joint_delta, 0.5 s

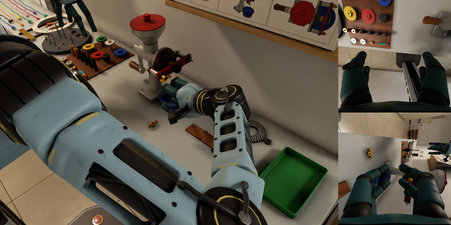R joints 5 67 -27 113 -53 52 97, 396 -149 123, 9 91 -41, 4 41 91, 18, tips 18 -17 131, 19 17 131, -19 17 131, -19 -17 131. L joints 90 65 -80 117 95 -99 142, 417 252 223, 0 0 -100, 0 -100 0, 112, tips 19 66 131, 19 -66 131, -19 -66 131, -19 66 131. Torso joints 703. Base. Camera -2 -539 595, 52 51 -69, 64 -76 -8

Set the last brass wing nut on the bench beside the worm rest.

R508337531339657622339501t500501499i500500500m500500500r500500500 L500500500501500500501500 B500500500
